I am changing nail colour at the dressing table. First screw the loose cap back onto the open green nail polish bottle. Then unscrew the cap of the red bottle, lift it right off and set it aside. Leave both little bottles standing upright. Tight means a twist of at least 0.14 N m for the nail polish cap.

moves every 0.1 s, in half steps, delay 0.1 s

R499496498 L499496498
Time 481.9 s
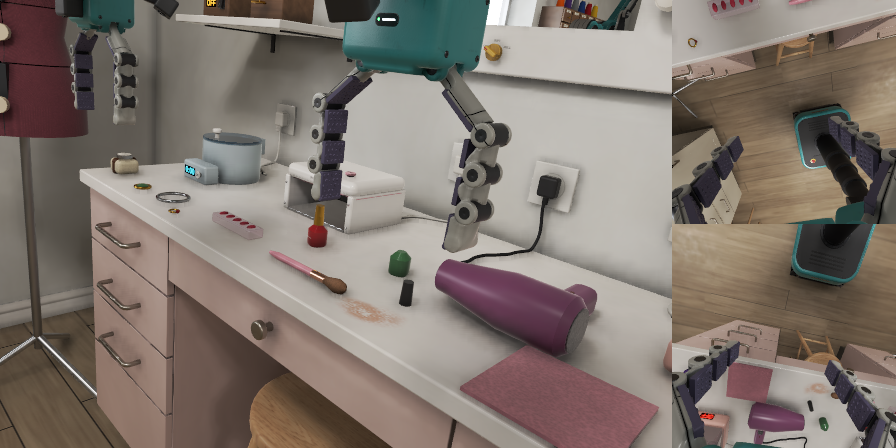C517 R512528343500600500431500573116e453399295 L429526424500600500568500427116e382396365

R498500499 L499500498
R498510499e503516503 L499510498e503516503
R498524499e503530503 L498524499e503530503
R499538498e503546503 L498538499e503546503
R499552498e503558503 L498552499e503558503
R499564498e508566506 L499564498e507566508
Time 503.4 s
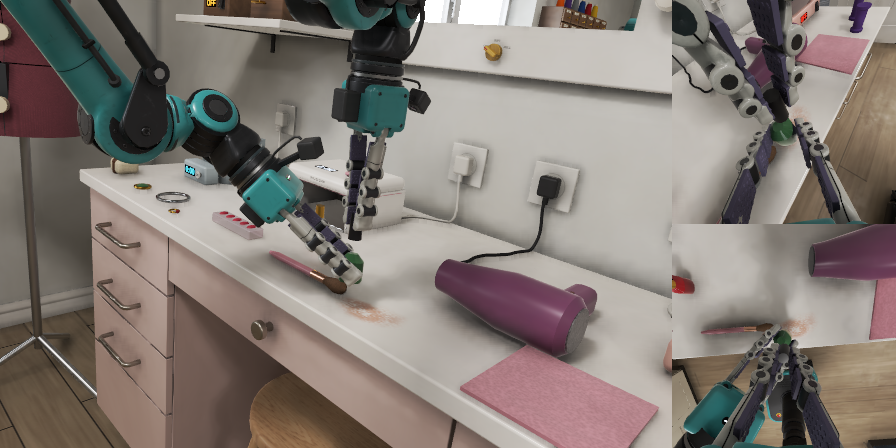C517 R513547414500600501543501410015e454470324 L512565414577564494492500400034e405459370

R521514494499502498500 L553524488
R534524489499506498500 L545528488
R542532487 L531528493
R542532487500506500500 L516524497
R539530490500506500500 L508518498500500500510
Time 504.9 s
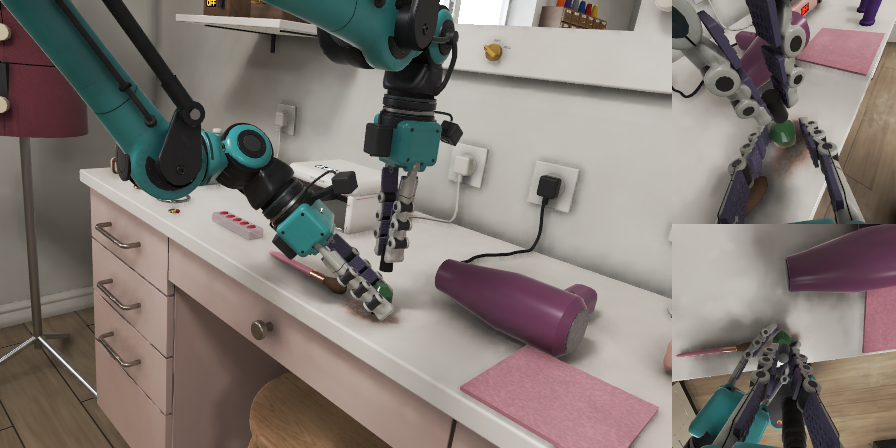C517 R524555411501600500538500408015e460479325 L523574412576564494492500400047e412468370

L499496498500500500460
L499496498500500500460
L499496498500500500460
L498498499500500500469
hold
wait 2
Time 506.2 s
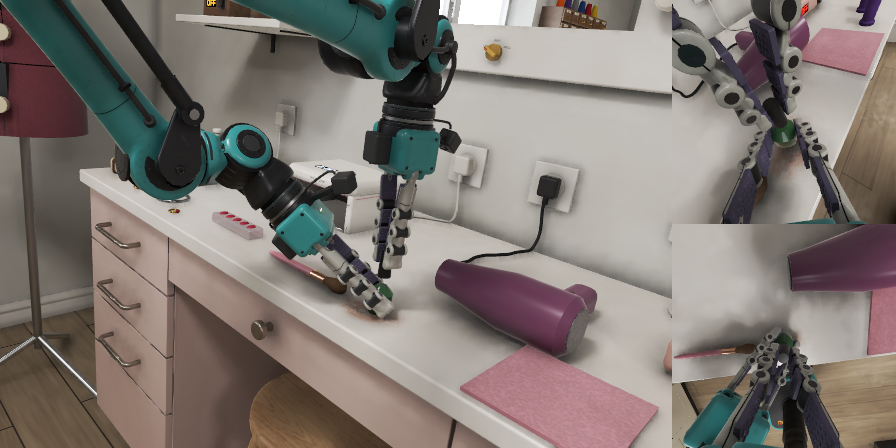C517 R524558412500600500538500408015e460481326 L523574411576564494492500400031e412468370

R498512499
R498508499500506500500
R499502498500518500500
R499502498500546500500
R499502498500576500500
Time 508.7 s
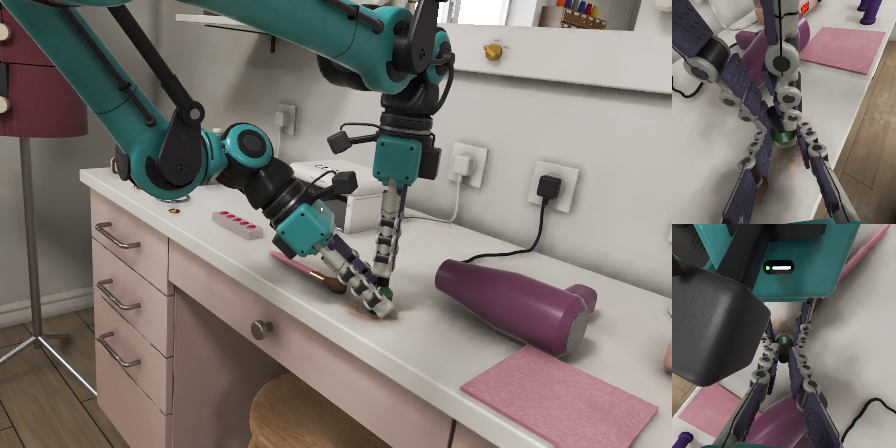C517 R524561412499600499539501592014e461484327 L523574412576564494492501400031e412468370

R502500499501610498500
R501500498501590498500
R501498498501568498500 L499496498
R501498498501550498500
R501498498502530499500
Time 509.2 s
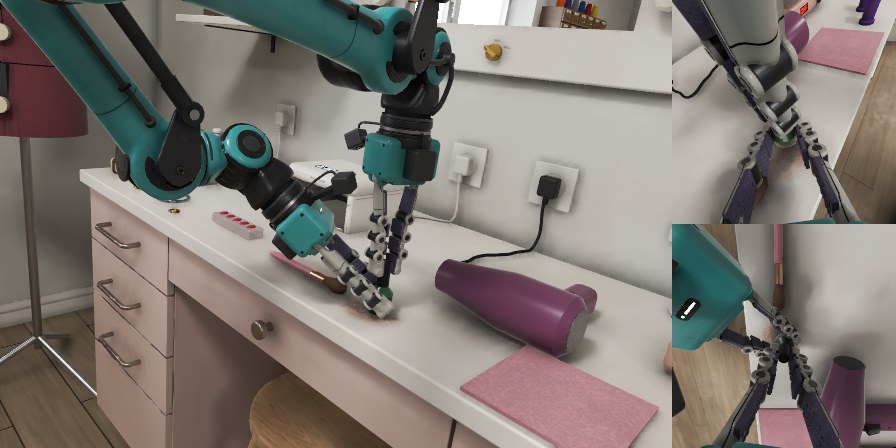C517 R524561412499600499588501548015e461484327 L523574411576564494491501400031e412468370

hold
hold
hold
hold
R499500498500502500512
hold
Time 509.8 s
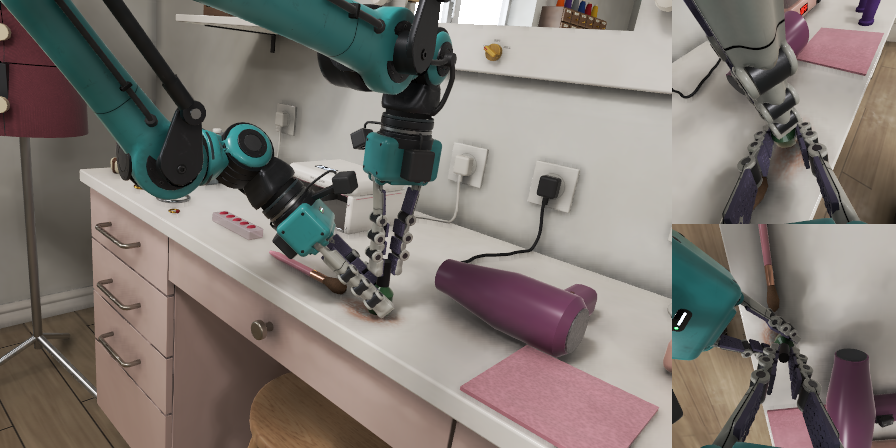C517 R524561412499600500592501540015e461483326 L523574411576564493491500400031e412468370

hold
hold
hold
hold
R498486499
R498470499
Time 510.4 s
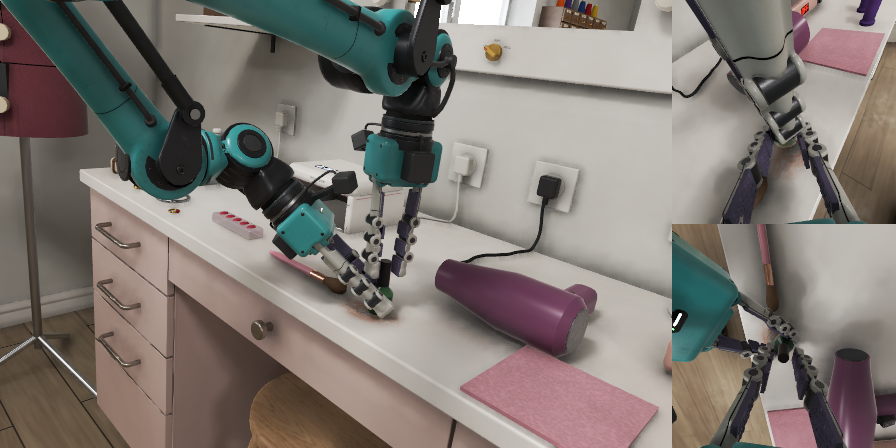C517 R524561412499600500592501539027e461483326 L523574411576564494492500400031e412468370

R501450496499502498504
R507434489499504498500
R516434478501512498506 L502488506
R529450464502520499500 L505470517
R536468455502526499500 L510458541
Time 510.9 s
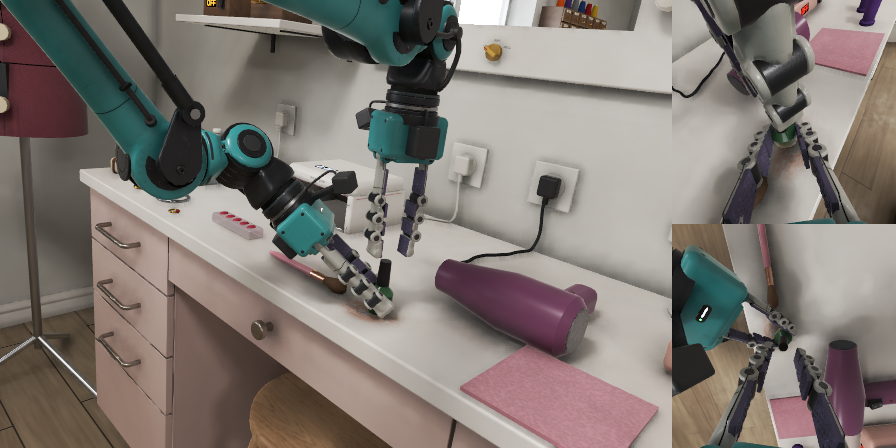C517 R525553411500600500593500537033e460480325 L523574412576564494492500400031e412468370

R538482455500528500500 L519452567
R531490463500524500500 L527460594
R523494472499518498500 L533472615
R514496483 L534484617501498498500
L529492608
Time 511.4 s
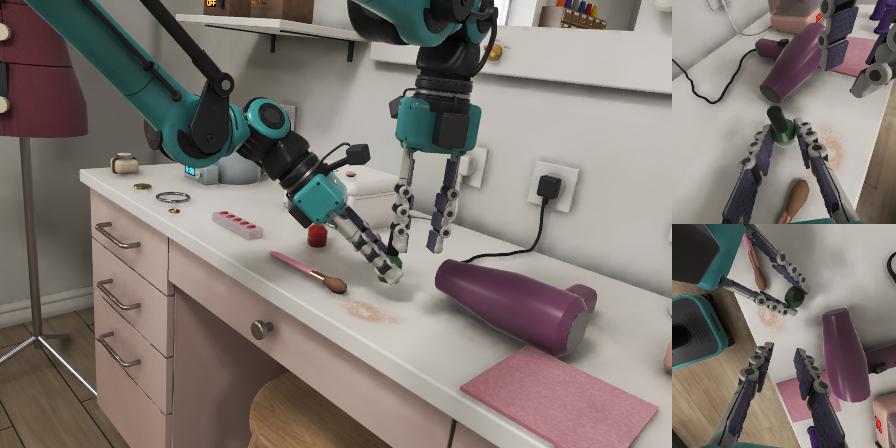C517 R532549403500600500598500521033e463475321 L528567425576565493491500400031e411471374

R501494496500502500500 L523504589
R499494496 L518518572
L513528550
L508532533
L503530518
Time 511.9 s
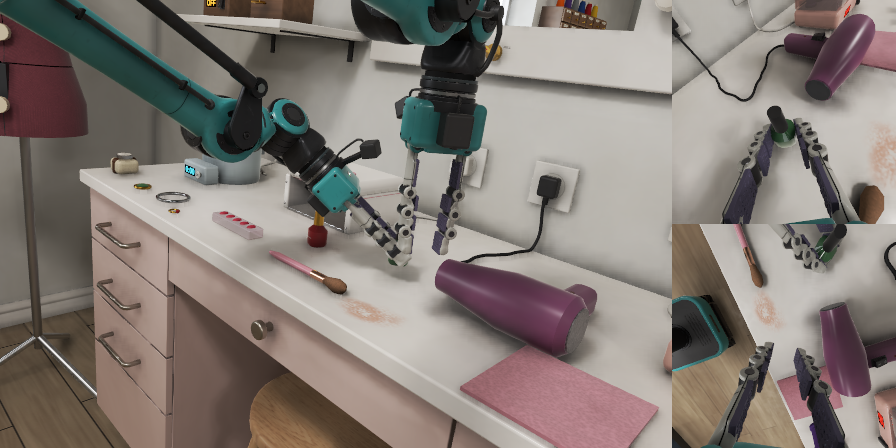C517 R533549402500600500598499519033e463474320 L533569444576564494492500400031e412487381

L501524510
L501518504
hold
L499502498
hold
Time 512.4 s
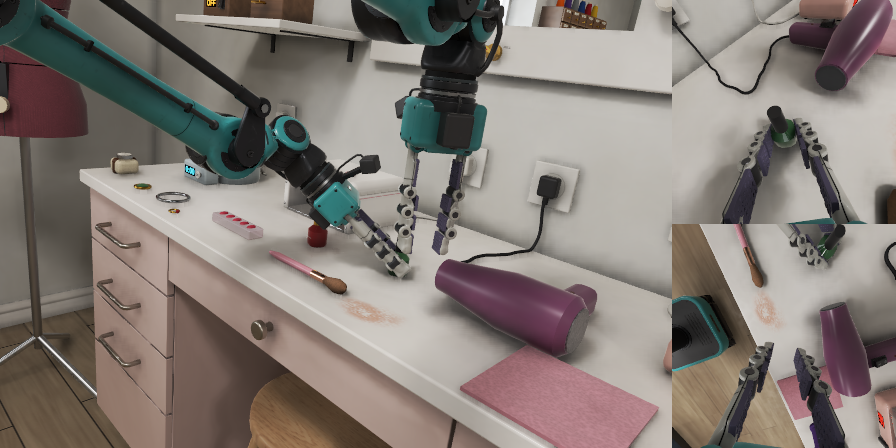C517 R533549402500600500598500519033e463474320 L534574446577564494492500400031e413494383

R499498498
hold
L499496498500500500500
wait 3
L499496498500500500525
hold
hold
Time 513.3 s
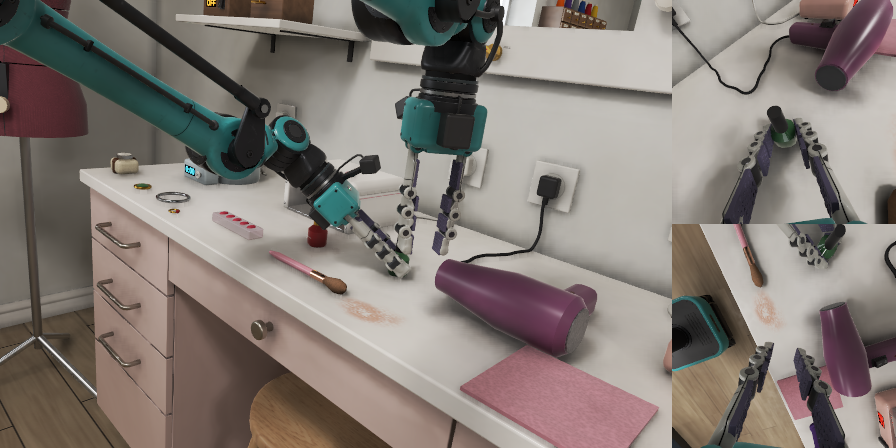C517 R533549402500600500598500519033e463475321 L534574446577564495493501400031e413494383

hold
L498496499
L483486499
L465472500500500500503
L440450502
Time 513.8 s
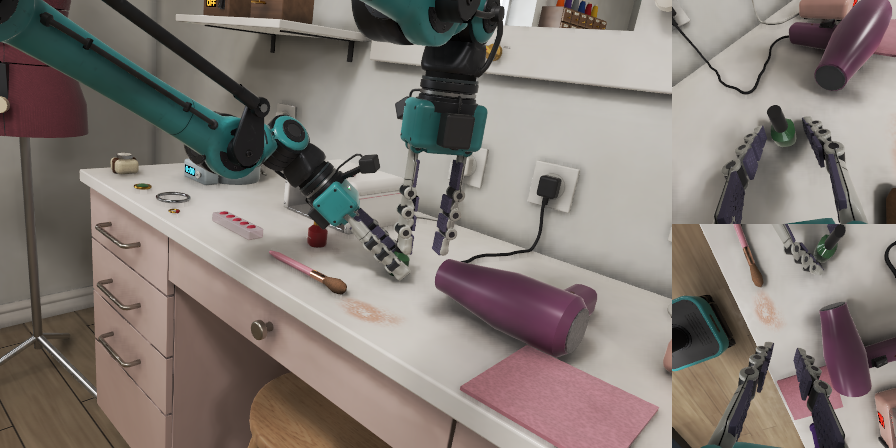C517 R533549402500600500598500519033e463474320 L533573446577564495493501400056e413493383

L420432504500500500504
R490494501 L402426509500496500500
R479490506 L392430516501490502500
R464486513 L391450527499478502500
R455484518 L392468537499466502500
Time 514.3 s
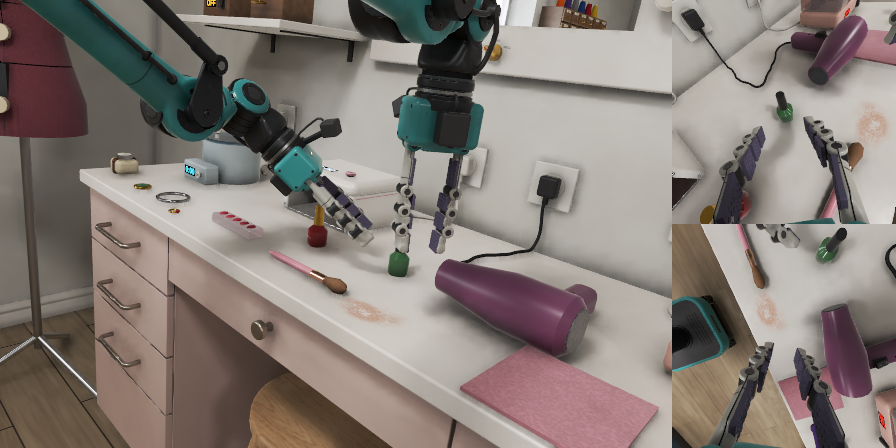C517 R531548403500600500598500519033e462474321 L516561448577564498496501400060e405474382

R444482523 L396486542498456501500
R437480526500498500500 L398494548500452500500
R431476527 L401500547500450500500
R429476528 L408502547501450502500
R433476527 L429510543501458502500
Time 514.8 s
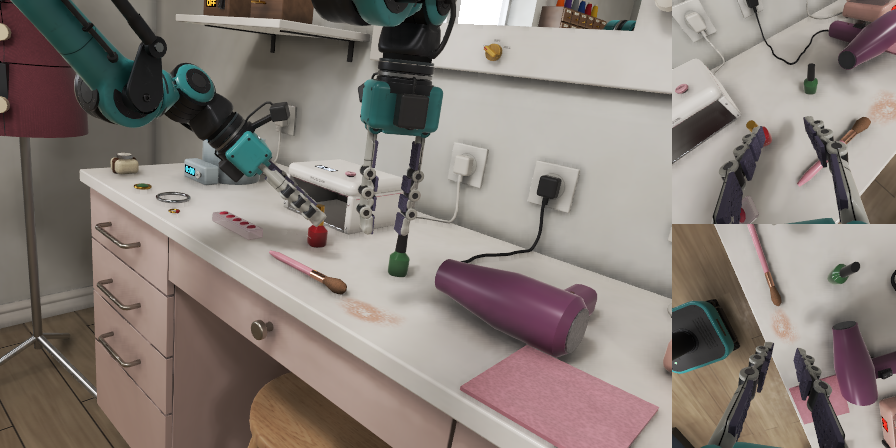C517 R520545408501600500598499519033e457469322 L495559458574564520526500404060e396460380

R441480525 L457520538501470502500
R451482519 L485524532501482502500
R461486516 L505522524
R470488511 L512514513500496500500
R479490506 L509508503
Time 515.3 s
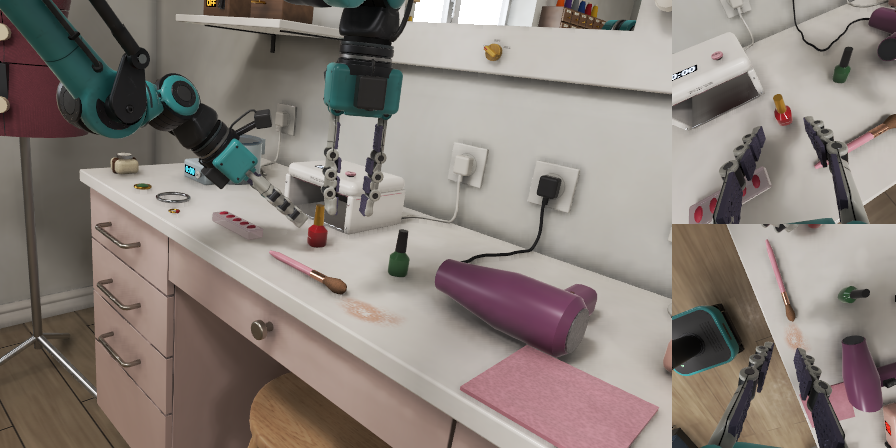C517 R509542413501600500598499519033e452465323 L489563465569565532542500409060e395460381

R486492502
L501498498
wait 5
L501496498
hold
hold
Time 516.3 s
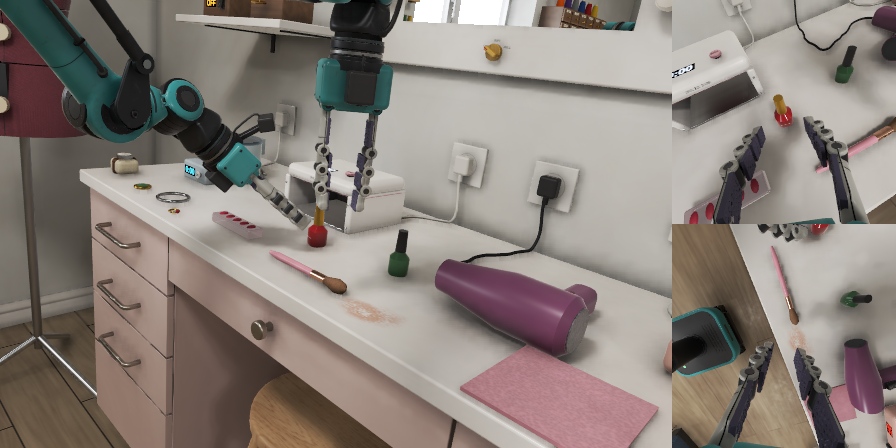C517 R507541414500600500598500519033e450464323 L490564465569564533543500410060e395461382

L511504503
L524514509500500500496
L536526514
L543530516500500500493
L541530517
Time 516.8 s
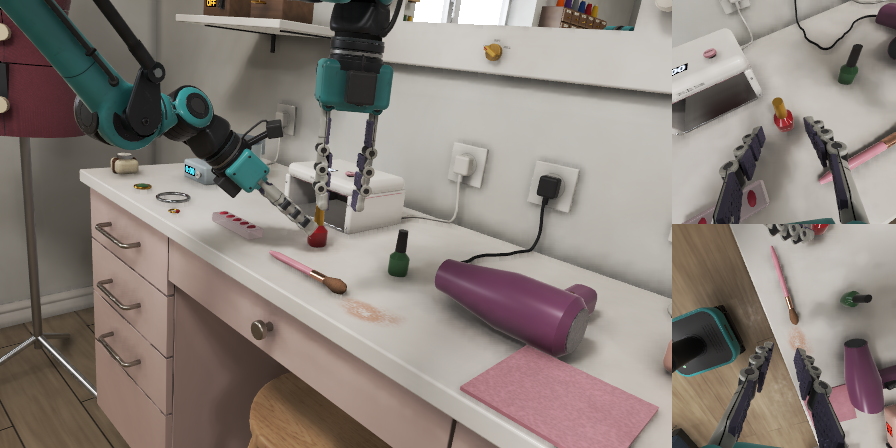C517 R507541414500600500598500519033e450464323 L494567467569565532543500410060e397465383

L538528514
L531524513
L524520509502500499497
L516512505
hold
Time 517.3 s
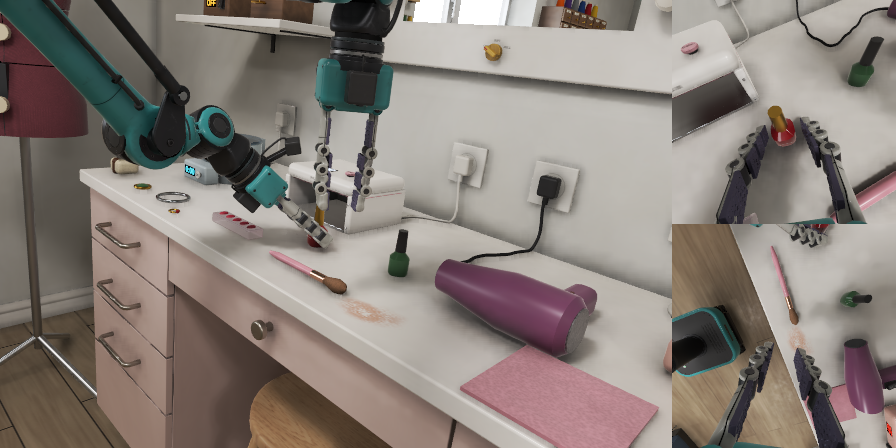C517 R507541414500600500598500519033e450464323 L501573470569564532543500409050e402473385

L504498499500500500500
L499496498500500500460
L499496498500500500460
L499496498500500500461
hold
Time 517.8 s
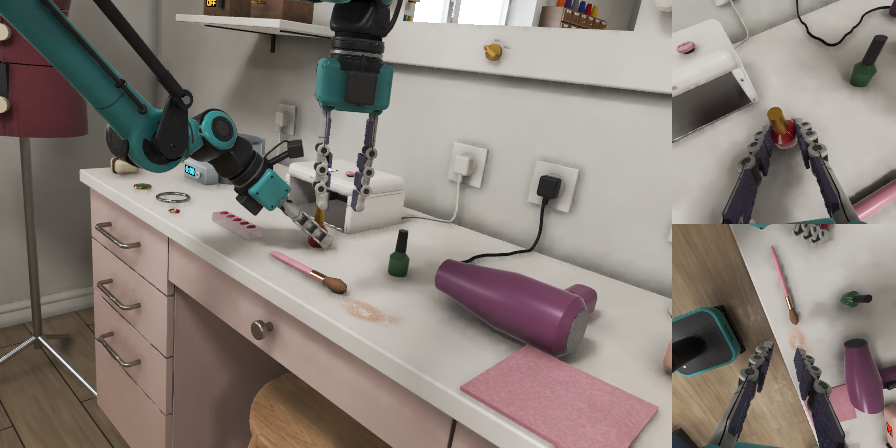C517 R507541414500600500598500519033e450464323 L501574470569564533543500409031e402475385

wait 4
R496498501 L498482488
R492500507 L498466471
R485500513 L497452449
R481500514 L494448426500502500500
R478500517501498502500 L493456402500510500500
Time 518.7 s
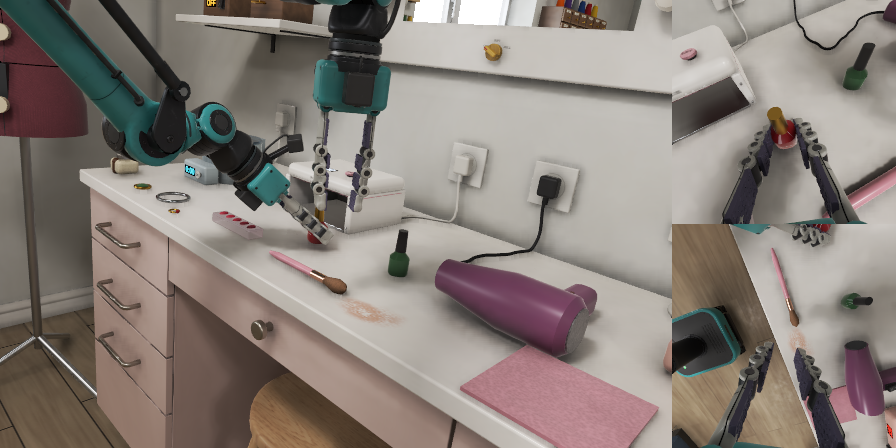C517 R506542415500600500598500519033e450465324 L501571467569564533543500410031e402471383

R477502520 L490470386500518500500
R477504522 L490484373500522500500
R477504522500500500500 L490490371500524500500
R481502519 L490494373500522500500
R482500516 L491496381498522501500
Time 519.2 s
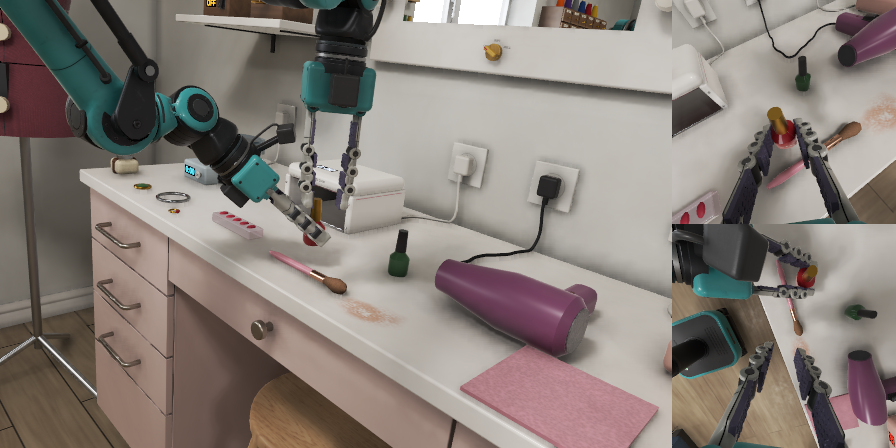C517 R502543419499600500598501520033e449468326 L499565445572564526533500406030e400458375

R485500513 L492496398498518501500
R488500510 L495496416498516501500
R492500507 L496496439500512500500
R493498504 L498498459
L499498475
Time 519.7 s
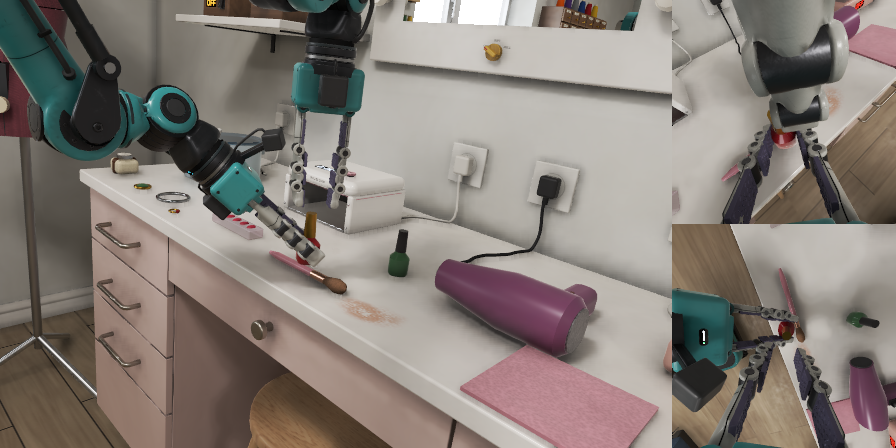C517 R499543422500600500598500520033e448470328 L498565426575564517522500402031e400453369

hold
hold
L499496496
hold
hold
R498512499
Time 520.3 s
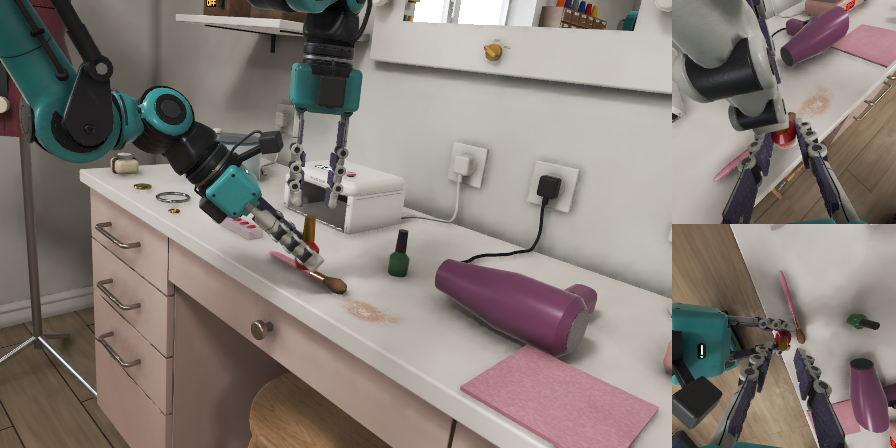C517 R498543423500600500598500520033e448470329 L498565423575564516520500402031e400452368

R496528501500500500497
R496538501
R498538501500500500495
R499532498
R499526498
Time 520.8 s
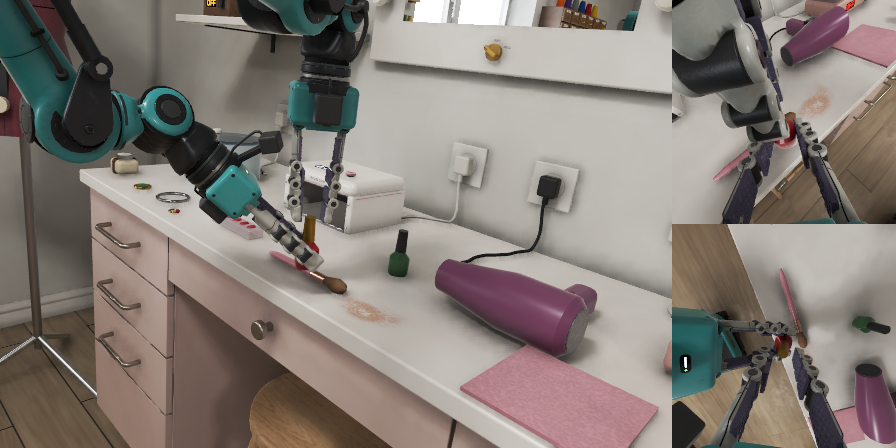C517 R498550423500600500598500520028e448472329 L498565423575564516520500402031e400452368

R499516498
hold
hold
R499498496500500500472
hold
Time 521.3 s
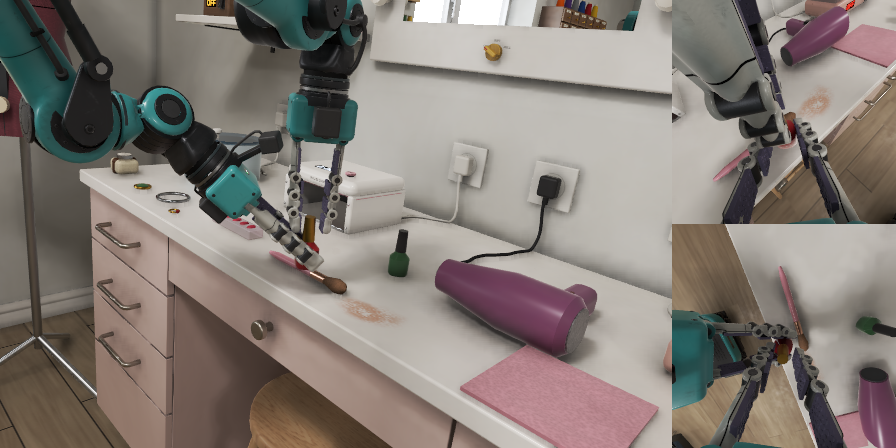C517 R498553424500600500598500520028e448473330 L498565423575564516520500402031e400452368

hold
R499496498
R499496498500498500500
R499496498500484500500
R499496498500466500500
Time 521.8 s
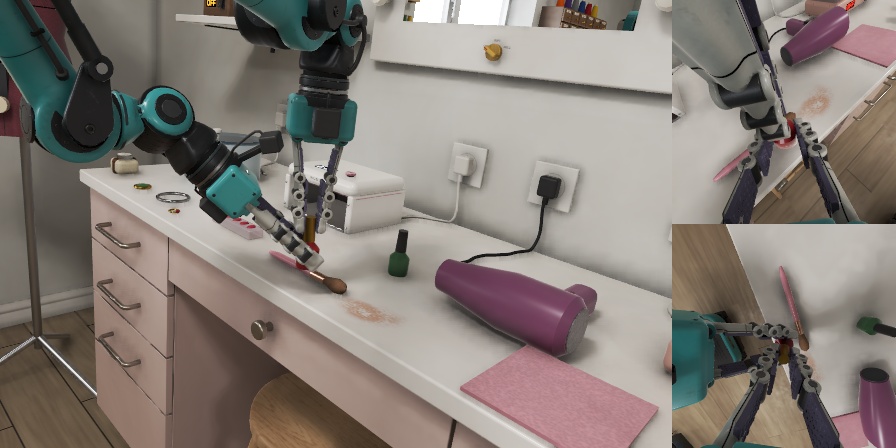C517 R498553423500600500598501521015e448473330 L498565423575565516520500402031e400452368

R499496498502438499500
R499494498502414499500 L499496498500502500500
R499494498500388500500
R501494498500370500500
R501496498500358500500
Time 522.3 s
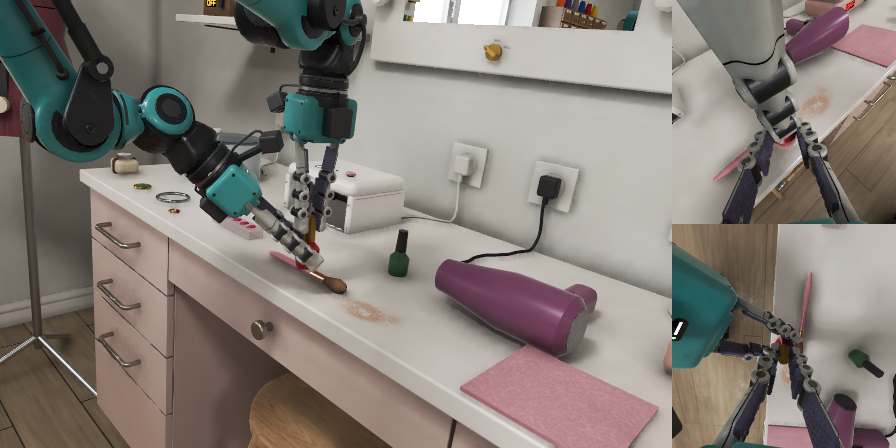C517 R498553423500600500575501566015e448473330 L498565423575565515520500402031e400452368

R501494498502354499500
R501494498502352499500
R501494498502352499500
R500494500502352499500
R500494500502352499500
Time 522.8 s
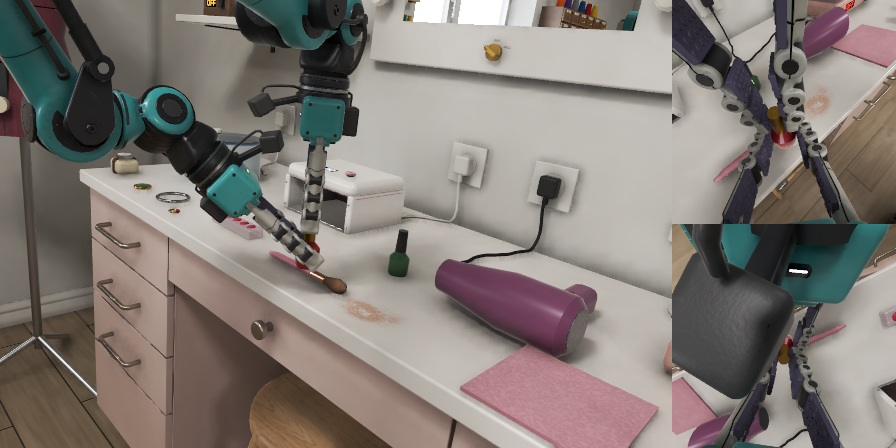C517 R498553423499600500483500599015e448473330 L498565423575565515520500402031e400453369

R500494500502350499500
R500494500502350499500
R500494500502350499500
R500494500502352499500
R500494500502352499500
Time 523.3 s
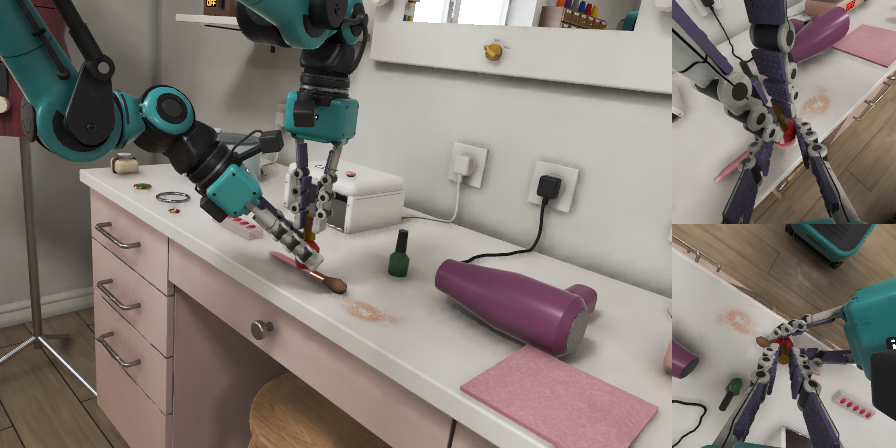C517 R498552423499600499406499535015e448473330 L498565423575565515520500402030e400453369

R500494500502352499500
R500494500502350499500
R500494500502350499500
R500494500502350499500
R498494499502350499500
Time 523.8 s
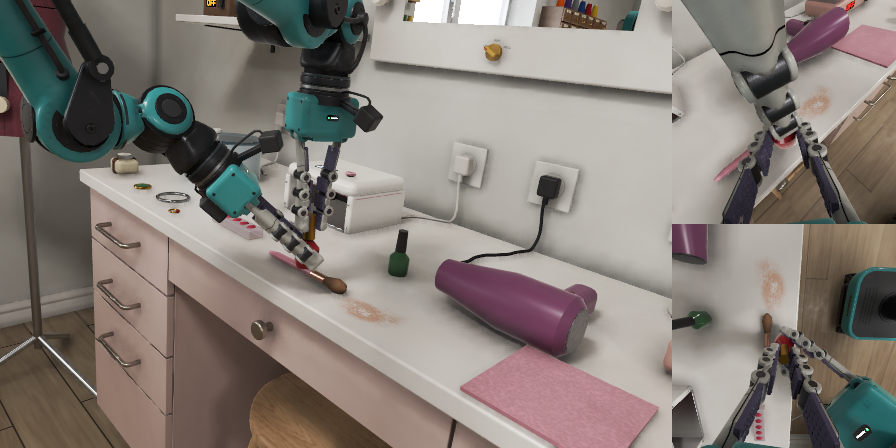C517 R498552423499600499422499437015e448473330 L498565423575564515520500402030e400453369

R498494499502350499500
R498494499502352499500
R498494501502352501500
R500494500502356501500
R499492498502380501500
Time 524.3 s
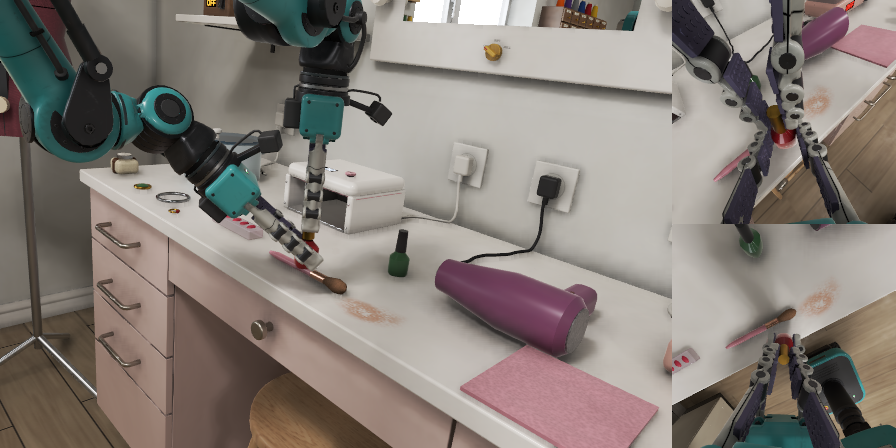C517 R498552423500600499514499401015e448473330 L497565423575564515520500402030e400452369

R499490498502410499500
R499486498500438500500
R499480498500456500500
R499474496500470500500
R499472496500482500500
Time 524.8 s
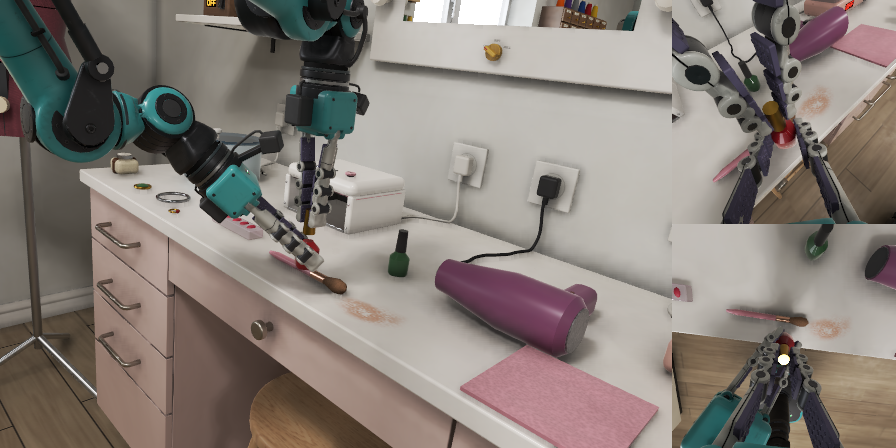C517 R498550424500600500564500424015e448472330 L498565423575565515520500402030e400453368

R499474496
R499480498
hold
R499492498
hold
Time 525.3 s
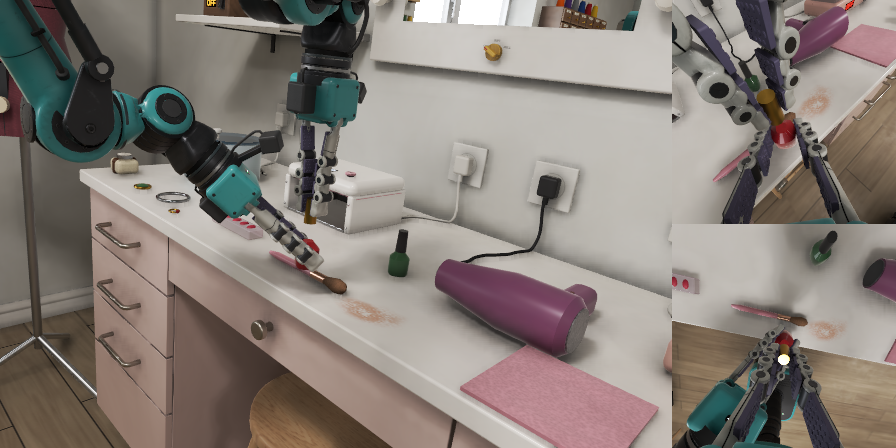C517 R498546424500600500569500427015e448471329 L498565423575565515520500402030e400453369

hold
R517498488500504500500 L500496519500496500500
R539500478500510500500 L503496543500492500500
R570504462500518500500 L505494576500488500500
R590506451502524499500 L507494598500484500500
R606508442502528499500 L507494617502480499500
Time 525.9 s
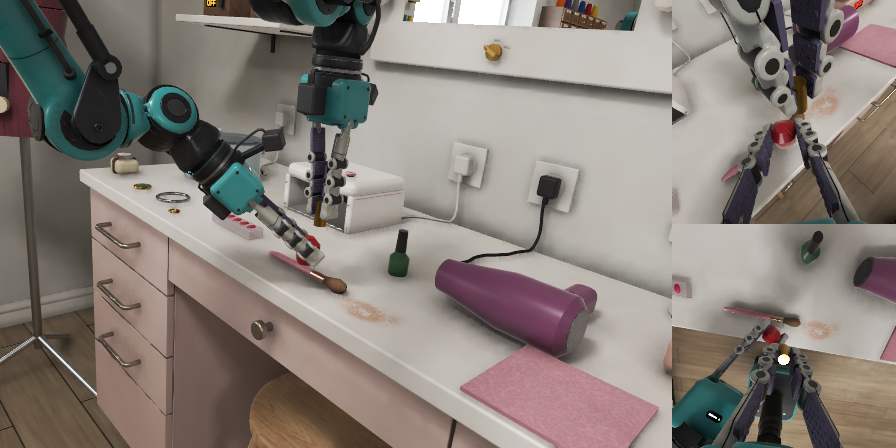C517 R503547421500600500565500424015e450472328 L498565428574565517523500403030e400454370

R611512441502528499500 L508494627502478499500
R602522445500526500500 L509494631501476498500
R586534453500522500500 L508496627501478498500
R564550464 L507502611502480499500
R544560474499508498500 L504508593502484499500
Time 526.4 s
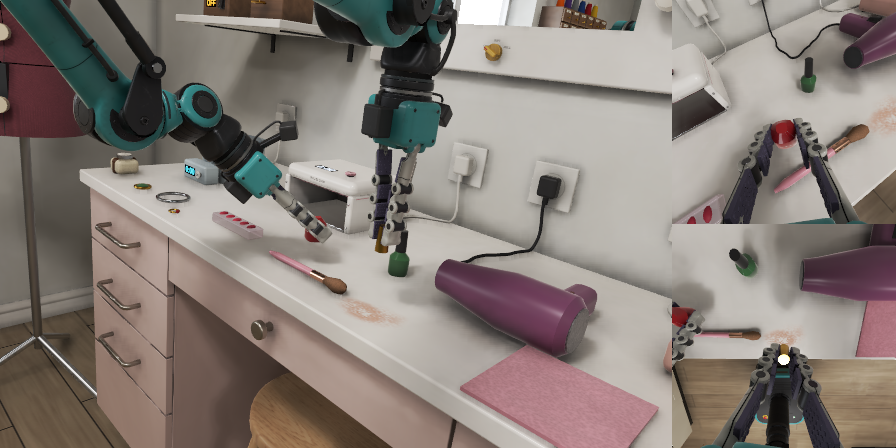C517 R524551411499600500550501414015e460477324 L500565453571565527536499407030e400461378

R530568482 L503520570
R519568488 L502530554
R512560492 L501534537
R506546494 L501530523
R503534495 L501524510
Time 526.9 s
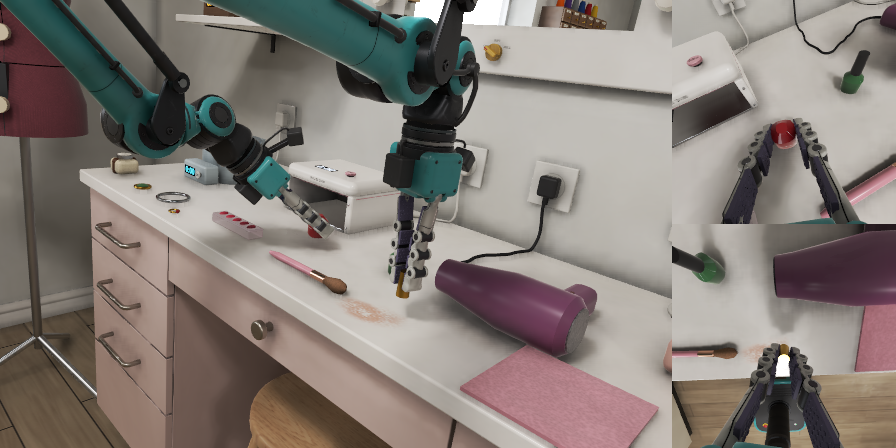C517 R531564407500600500547500412015e464484324 L501570469569564532543500409030e401471384

R503524495 L499520504
R501520496
R501518496
R499512498 L499500498
hold
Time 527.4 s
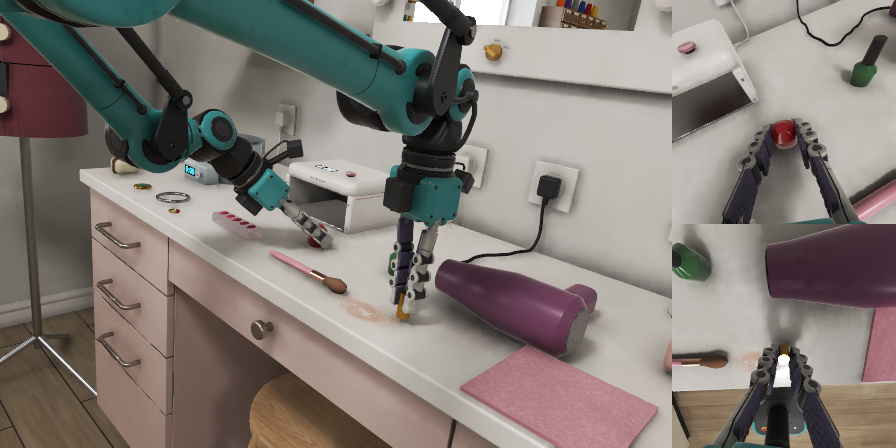C517 R531571407500600500547500412015e464487325 L501574470569564533543500410030e402475385

hold
hold
L499496498
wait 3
R499496496500500500519 L499496498500500500522
hold
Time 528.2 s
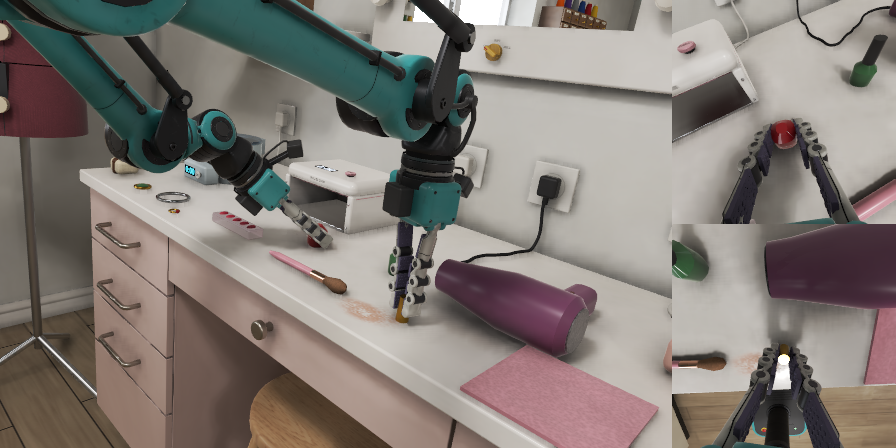C517 R531572407500600500547500412015e464487325 L501574470569564533543500410030e402475385

hold
hold
R499496498500500500503
R499480498 L488486493500500500503
R499460498500500500505 L473472485500500500508
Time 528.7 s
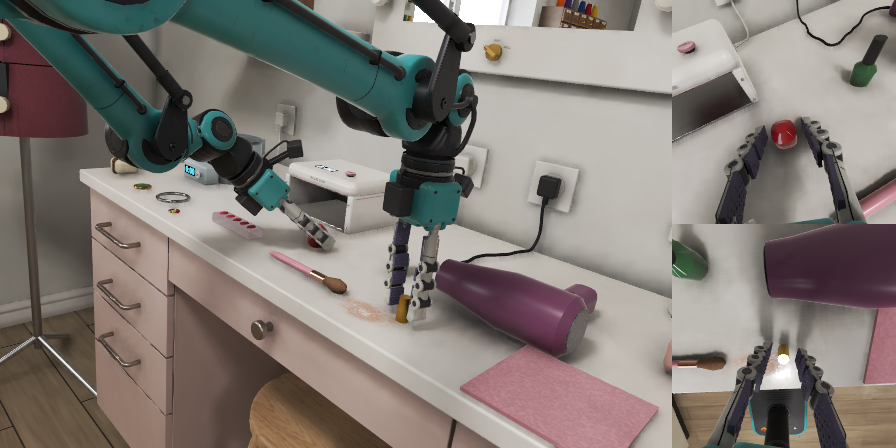C517 R531571407500600500547500412037e464487325 L501574470569564533543500410055e402475385

R497432490 L453452477
R492410481502500499510 L438434469500500500505
R488400462 L431420465
R483400445502500499506 L428410464500500500503
R483412436 L433414466
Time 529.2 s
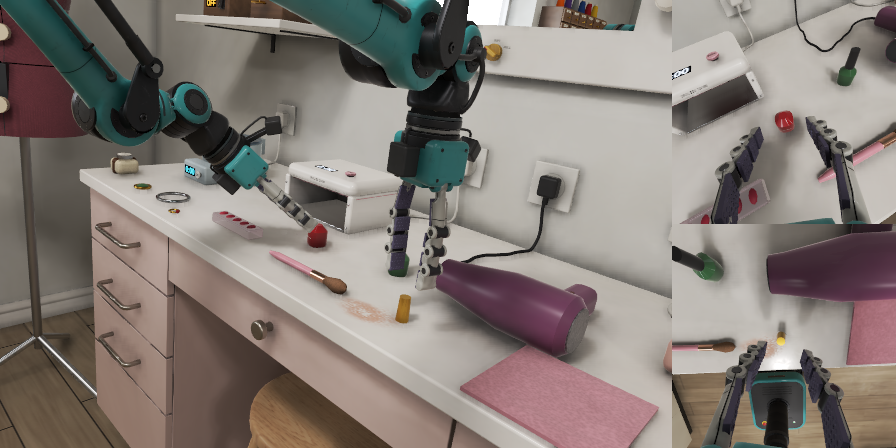C517 R530557403500600500547500412055e463478322 L491564465569564533543500410068e397463382

R483426438 L443424471
R487446450 L456442478
R491462463 L470458484
R494476479 L483474491
R496486489498500501503 L492484494
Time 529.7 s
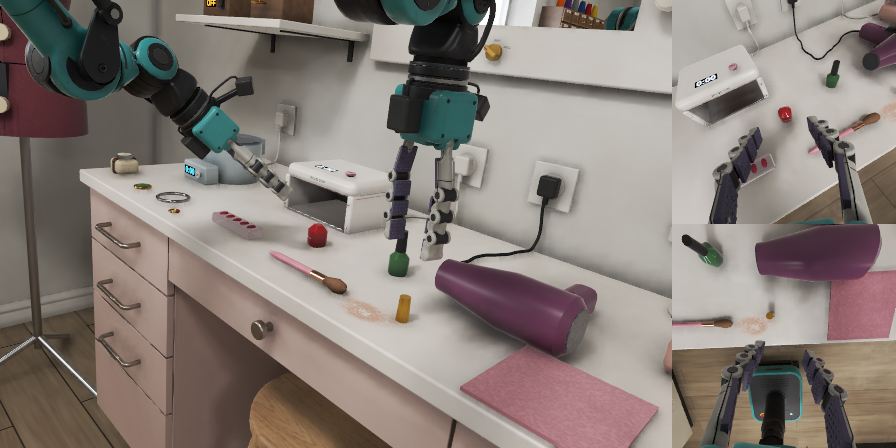C517 R528545393501600501547501412058e458460314 L481551461569564533543500410069e388449375

hold
hold
hold
hold
hold
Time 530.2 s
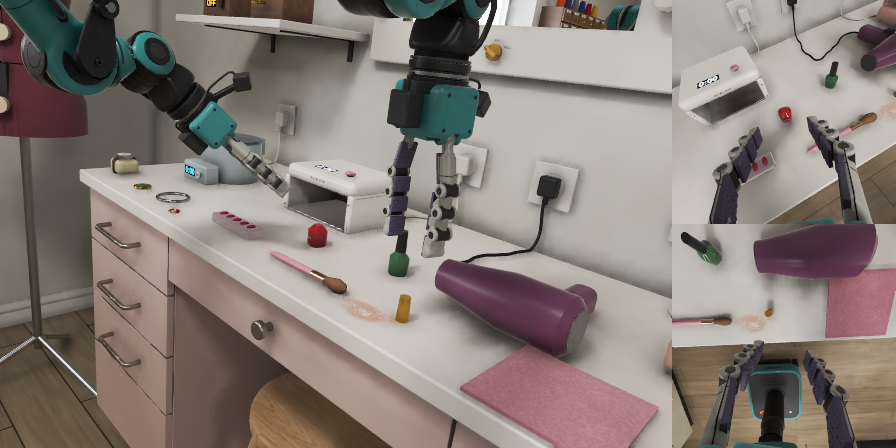C517 R527544393500600500547500412061e458459313 L480550460569564533543500410069e387448374

hold
hold
hold
hold
hold
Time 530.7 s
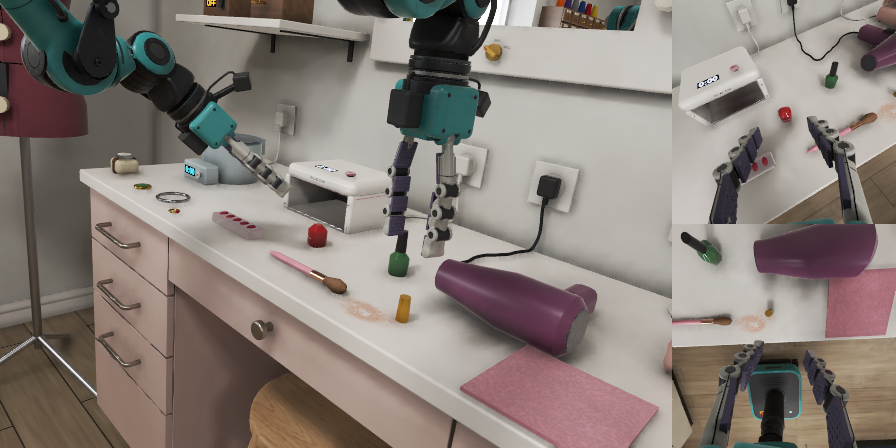C517 R527544393500600500547500412061e458459313 L480550460569564533543500410069e387448374

done
